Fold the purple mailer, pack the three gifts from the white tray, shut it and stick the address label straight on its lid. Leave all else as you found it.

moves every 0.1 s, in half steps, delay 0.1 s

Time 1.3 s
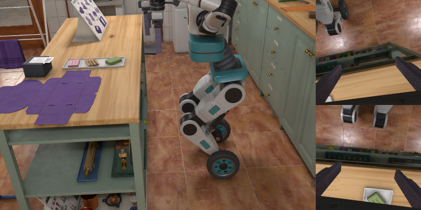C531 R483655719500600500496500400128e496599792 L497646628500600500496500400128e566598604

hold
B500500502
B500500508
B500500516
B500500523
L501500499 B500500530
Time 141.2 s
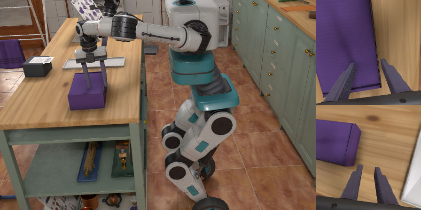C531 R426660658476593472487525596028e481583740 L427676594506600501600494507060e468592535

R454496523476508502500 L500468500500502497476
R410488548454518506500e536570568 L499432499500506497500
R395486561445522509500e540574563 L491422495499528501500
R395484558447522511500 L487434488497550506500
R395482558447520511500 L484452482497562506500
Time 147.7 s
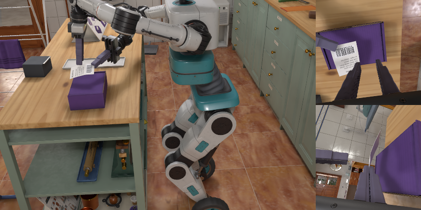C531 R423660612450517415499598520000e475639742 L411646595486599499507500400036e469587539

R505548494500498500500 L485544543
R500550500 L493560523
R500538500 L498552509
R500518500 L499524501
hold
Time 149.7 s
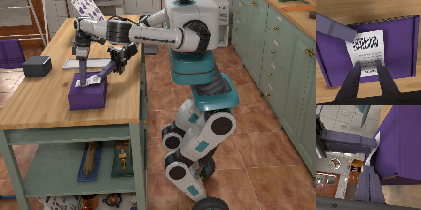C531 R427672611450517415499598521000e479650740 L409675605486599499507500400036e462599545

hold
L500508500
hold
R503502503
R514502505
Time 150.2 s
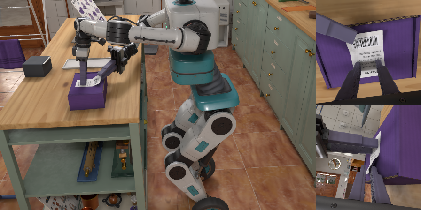C531 R427672611450517415499598520012e479650740 L409675605486599499507500400036e462599545

R523504507
R527506512
R529500524
R529492543
R524478557
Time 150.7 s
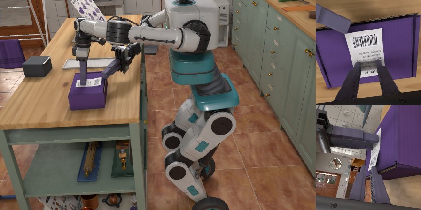C531 R433671614450517415498598520012e484651744 L409675605486599499507500400036e462599545

R521470560
R512474546
R504488520
R499498504
hold
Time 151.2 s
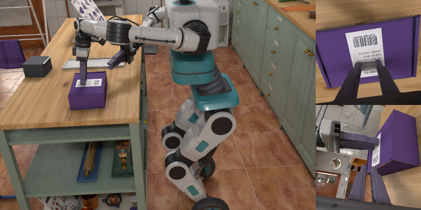C531 R438666626450517415499598521012e494642754 L409675605486599499507500400036e462599545

hold
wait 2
R499502499
hold
R497500500
hold
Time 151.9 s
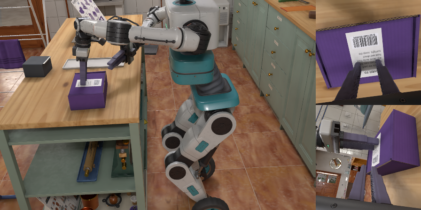C531 R437666626450517415499598520012e494643754 L409675605486599499507500400036e462599545

hold
L496494499
L489482498
L477488498
L474506498
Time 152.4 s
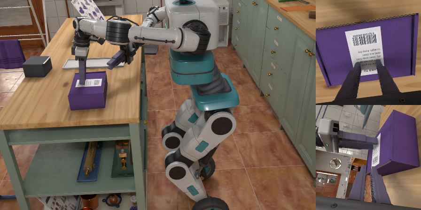C531 R437666626450517415499598520012e494642754 L408674605486599499507500400036e462599546

L484518499
L496518499
L500508500
L501502499
R499502499 L510492501
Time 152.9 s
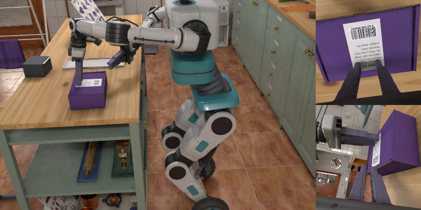C531 R437666626450517415499598520012e494642754 L404675605486599499507500400036e461600547

L523482502
L541482502
L555494502
L550506502
L537514501e507494487
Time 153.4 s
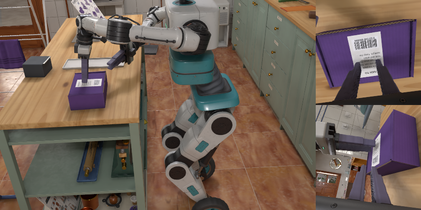C531 R437666626450517415499598520012e494643754 L413673605486599499507500400036e463597543

L518520501e503498494
L504520501
L500510500
L501500501
L510490501
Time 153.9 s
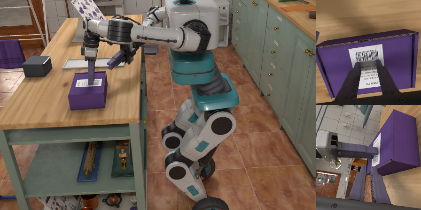C531 R437666626450517415499598520012e494642754 L418676605486599499507500400036e464597542

L520480502
L533486500
L541502502
L527516503
L508520500
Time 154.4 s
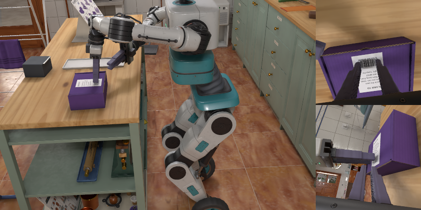C531 R437666626450517415499598520012e494643754 L425674606486599499507500400036e465595539

L501516499
L500510500
hold
hold
R496468513506498500540e496456516 L500472497501500499534
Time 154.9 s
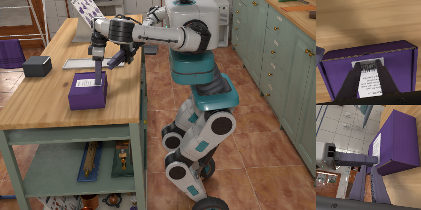C531 R437666626450517415499598520012e494642754 L426676606486599499507500400036e465596539

R495438526513496498540e494414522 L498438496
R498448528515496498540e501412523 L498436490
R498474528514496497540e506428514 L501456484
R496486529514496497540e510436512 L498464482
R496486529514496497522e510432507 L498466479e507492493
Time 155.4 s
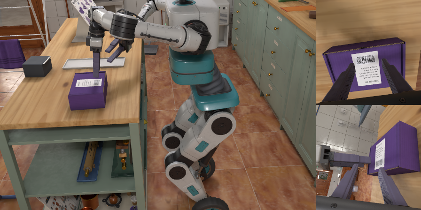C531 R436655633453528416500595532052e494625758 L426663603486599500507501400070e468591537

R495488526513496498500e509436505 L499470480e512486490
R494490522510496498500e509442502 L498476482
R498492517508496497500e507450498 L498480485
R498492514510498498500 L499482486
R496492516510498498500 L499482486
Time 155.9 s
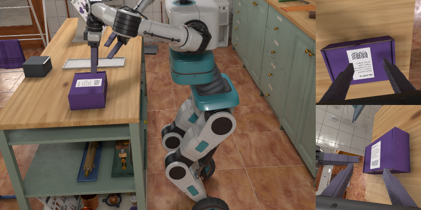C531 R435653639457537418500591541070e497609760 L425656598486599500507501400070e471588533

R495492520510498498500e510444493 L498480485
R494492522510500498500e513464495 L498482485
R499494516507498498500e511478500 L498474479
R499496507 L497454462
L497448459
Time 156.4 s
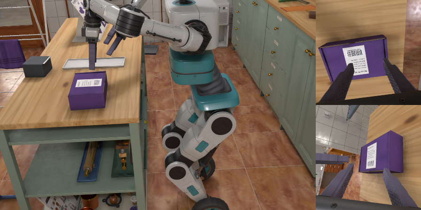C531 R434651644459544420501588548070e500597758 L425649593486599500507501400070e474586530

L498470476
hold
hold
hold
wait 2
R501500501
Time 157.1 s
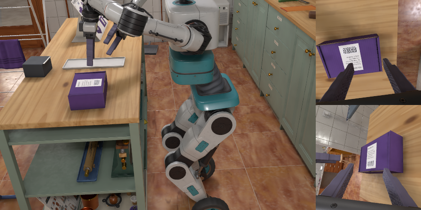C531 R434650644459544420501588548070e500597758 L424644588486599500507501400070e476585527

hold
hold
hold
hold
hold
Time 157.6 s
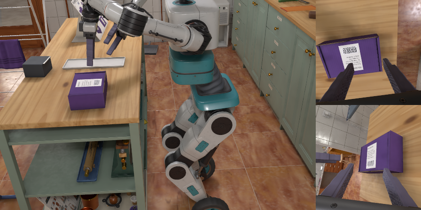C531 R434650644459544420501588548070e500598759 L424644588486599500507500400070e476585528

hold
hold
hold
hold
hold
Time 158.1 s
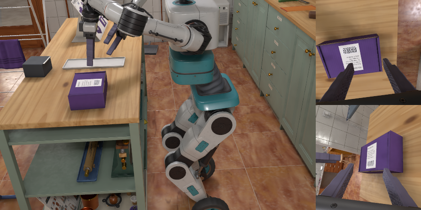C531 R434650644459544420501588548070e500598759 L424644588486599500507500400070e476585528

done
